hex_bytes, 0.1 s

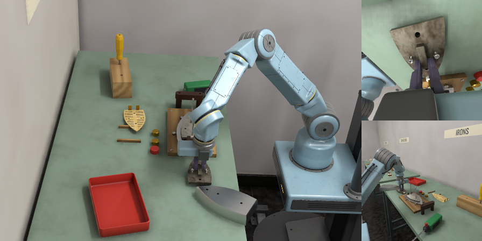R 135 1134 1423, 1 100 6, -100 1 -2, 11. Base. Camera 1165, 3 56 83, 100 -6 0

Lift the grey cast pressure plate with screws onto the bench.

80C804816800800800FFF800800800
